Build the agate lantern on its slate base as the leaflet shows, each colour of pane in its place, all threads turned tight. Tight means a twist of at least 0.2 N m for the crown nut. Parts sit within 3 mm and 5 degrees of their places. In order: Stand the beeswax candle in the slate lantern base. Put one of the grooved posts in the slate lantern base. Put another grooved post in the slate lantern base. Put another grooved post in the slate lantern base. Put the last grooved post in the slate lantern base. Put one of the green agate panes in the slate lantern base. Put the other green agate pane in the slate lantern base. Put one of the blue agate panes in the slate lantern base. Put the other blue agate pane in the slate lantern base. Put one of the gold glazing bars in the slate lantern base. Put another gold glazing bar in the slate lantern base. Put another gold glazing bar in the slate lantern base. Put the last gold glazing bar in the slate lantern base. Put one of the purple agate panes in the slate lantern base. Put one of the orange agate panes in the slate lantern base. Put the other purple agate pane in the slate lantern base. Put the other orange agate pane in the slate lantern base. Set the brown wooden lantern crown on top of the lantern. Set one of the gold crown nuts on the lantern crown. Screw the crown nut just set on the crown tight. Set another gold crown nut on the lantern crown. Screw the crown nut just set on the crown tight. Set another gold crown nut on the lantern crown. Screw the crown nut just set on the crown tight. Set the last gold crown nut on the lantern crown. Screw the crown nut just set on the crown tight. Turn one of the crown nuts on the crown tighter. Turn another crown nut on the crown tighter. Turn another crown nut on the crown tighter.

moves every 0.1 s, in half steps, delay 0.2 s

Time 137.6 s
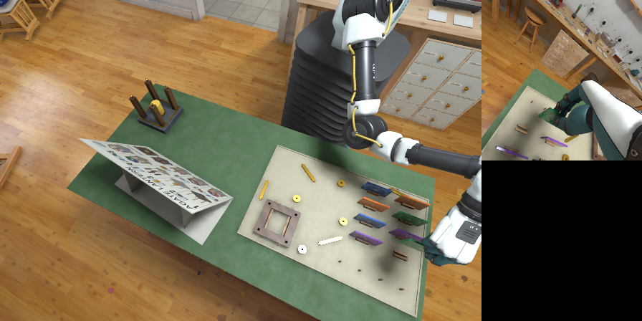C562 R607655268500600500452500412000t515538624i523553626m506553626r490543556l478542551e585647351

B490494443
B489494437
B488493431
B487493426
B486493423
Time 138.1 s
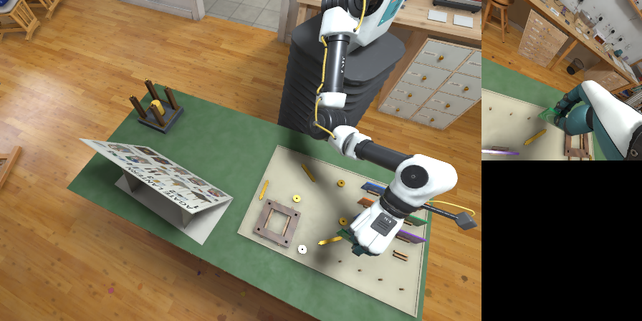C562 R563655274500600500435500424000t515538624i523553626m506553626r490543556l478542551e560647358

B486492420
B486492419
B485492418
B485492418
B486492419
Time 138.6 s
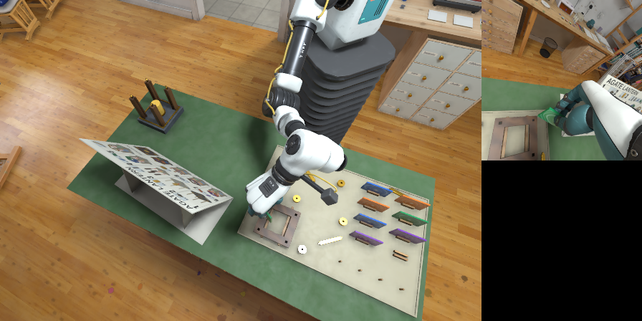C562 R504655297500600500415500447000t515538624i523553626m506553626r490543556l478542551e526647378

B486493422
B487493424
B488493429
B488494434
B489494440
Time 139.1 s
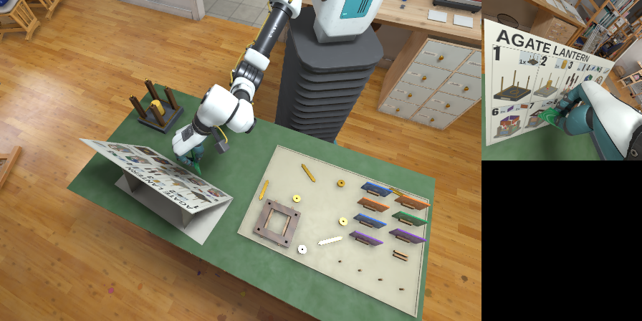C562 R454655336500600500403500474000t515538624i523553626m506553626r490543556l478542551e499647407

B491495447
B492495453
B493496461
B495497469
B496498478
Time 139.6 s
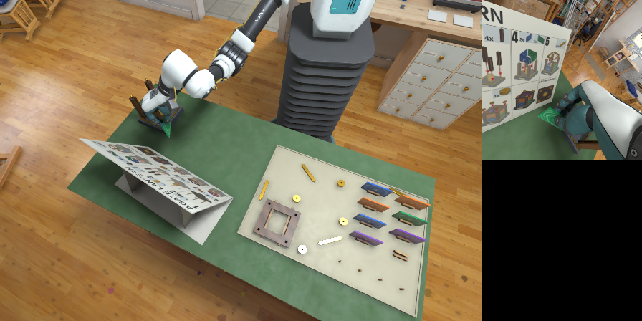C562 R428655371500600500400500494000t515538624i523553626m506553626r490543556l478542551e486647433

B498499487
hold
hold
R495472509502504501500 B500500500
R483448522501508502500
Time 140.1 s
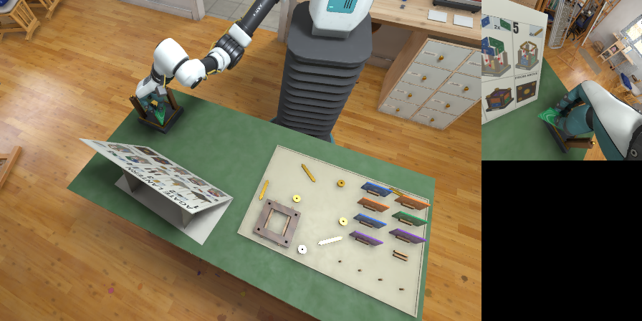C562 R422655382500600500400500500000t515538624i523553626m506553626r490543556l478542551e483647442

R462438549503518503500
R445440571505526504500
R433452582507532504500
R427466586507534504500
R426482590507536504500
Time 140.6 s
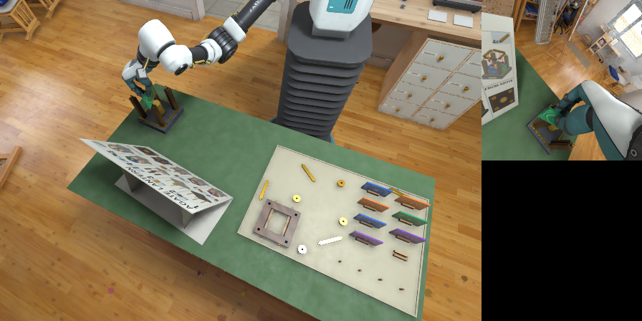C562 R412643393498600503401497515000t515538624i523553626m506553626r490543556l478542551e477641443

R429496587509536505500
R442522574508530502500
R456544555506522502500
R478550531504512501500
R496544511
